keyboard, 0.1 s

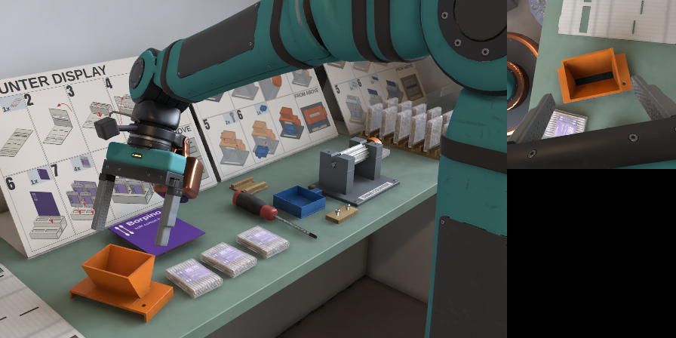R -179 401 729, -20 87 -45, -91 0 42, 100. Camera 500, 0 39 92, 100 0 0

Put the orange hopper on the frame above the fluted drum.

> s1
